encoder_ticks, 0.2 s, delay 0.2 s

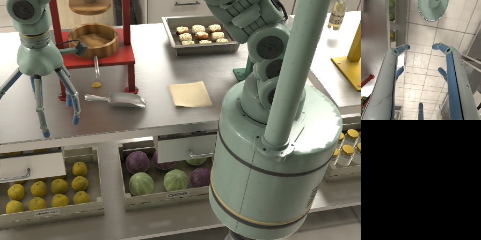R joints -29 14 -5 14 8 26 -55, 454 315 1221, 0 0 -100, 0 100 0, 161, tips 0 -59 201, 58 -19 199, 36 50 199, -82 113 170, -58 -19 199. Torso joints 352. Camera -188 808 1898, 37 -64 -67, -84 -54 5
1713,2212,1987,2211,2139,2349,1426,161,0,-59,201,58,-19,199,36,50,199,-82,113,170,-58,-19,199,352

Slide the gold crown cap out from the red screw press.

1713,2212,1986,2211,2139,2349,1427,125,0,-33,200,24,-8,196,15,21,196,-85,116,166,-24,-8,196,352
